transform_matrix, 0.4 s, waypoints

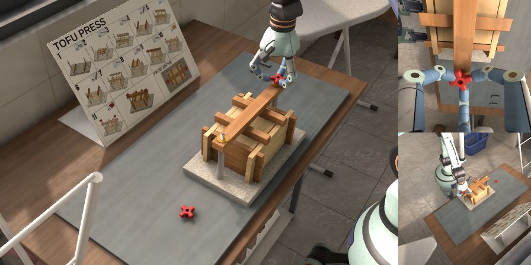R 358 -109 169, -4 3 -100, 89 -45 -5, 26, tips 0 -23 132, 19 9 132, -18 9 132. Base. Camera -28 767 848, 43 -60 -68, -81 -59 1
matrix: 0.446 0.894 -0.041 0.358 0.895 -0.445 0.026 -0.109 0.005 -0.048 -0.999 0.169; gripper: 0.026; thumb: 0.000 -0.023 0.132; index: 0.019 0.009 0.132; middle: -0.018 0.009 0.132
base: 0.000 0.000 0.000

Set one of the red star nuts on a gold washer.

matrix: 0.931 0.366 -0.019 0.353 0.366 -0.930 0.043 -0.112 -0.002 -0.047 -0.999 0.168; gripper: 0.011; thumb: 0.000 -0.018 0.130; index: 0.015 0.005 0.130; middle: -0.014 0.004 0.130
